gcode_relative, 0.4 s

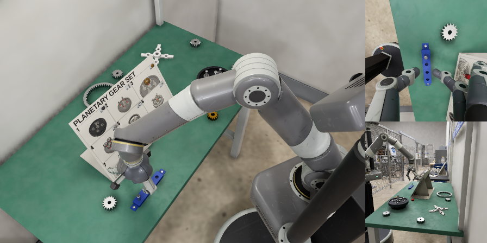R 332 489 110, -1 -1 -100, 91 42 -1, 29, tips 0 -27 176, 30 116 164, 0 25 178, -30 124 157. Base. Camera -195 558 1199, 53 -23 -82, -41 -91 -1

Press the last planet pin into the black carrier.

G91 G1 X-10.0 Y15.4 Z-16.7 A0.1 B-0.3 C-0.3 S29.3
M100 (index) 0.0 1.4 -0.6
